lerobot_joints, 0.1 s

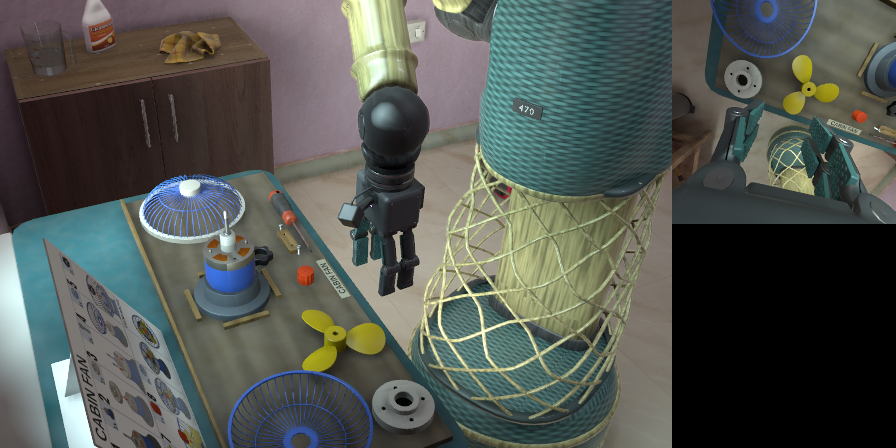R joints 136 3 39 96 -36 -55 71, 725 73 195, -1 -1 -100, -34 -94 1, 60. Torso joints 556. Camera 1384 551 864, -61 -53 -59, -66 75 2
{"j1.pos": 135.6, "j2.pos": 3.2, "j3.pos": 38.9, "j4.pos": 95.6, "j5.pos": -35.7, "j6.pos": -54.8, "j7.pos": 71.0, "grip.pos": 54, "t1.pos": 556.0}

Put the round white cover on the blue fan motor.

{"j1.pos": 135.3, "j2.pos": 2.9, "j3.pos": 38.9, "j4.pos": 95.3, "j5.pos": -35.7, "j6.pos": -54.7, "j7.pos": 71.1, "grip.pos": 54, "t1.pos": 555.9}
